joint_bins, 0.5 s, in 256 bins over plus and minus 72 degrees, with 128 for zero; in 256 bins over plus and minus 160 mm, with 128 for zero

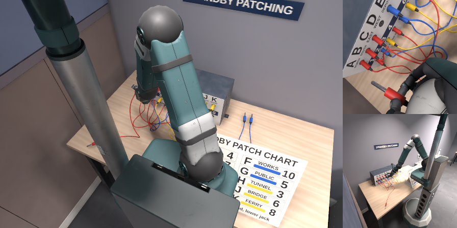R joints -56 27 131 -19 153, 359 443 235, 30 92 -25, 22 -32 -92, 2, tips 21 34 106, 19 57 108, 6 45 62. Torso joints 698. Base. Camera -233 -90 963, 56 33 -76, 46 -89 -5

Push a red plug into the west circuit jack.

139 146 135 99 135 0 127 118 135 126 135 135 128 128 127 128 128 128 128
